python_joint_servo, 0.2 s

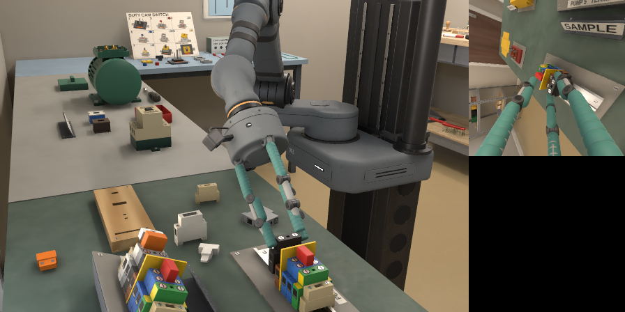R joints 34 -85 31 99 69 34 98, 431 436 87, 1 77 -64, 87 -32 -38, 47. Torso joints 575. Base. Camera 756 975 437, -37 -86 -35, -92 40 1
arm.servo_j([0.586, -1.479, 0.542, 1.729, 1.207, 0.588, 1.708])
arm.gripper.move(0.047)
torso.move(0.575)
base.move(0.000, 0.000, 0.000)

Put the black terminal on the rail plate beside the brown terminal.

arm.servo_j([0.602, -1.505, 0.579, 1.716, 1.256, 0.576, 1.666])
arm.gripper.move(0.034)
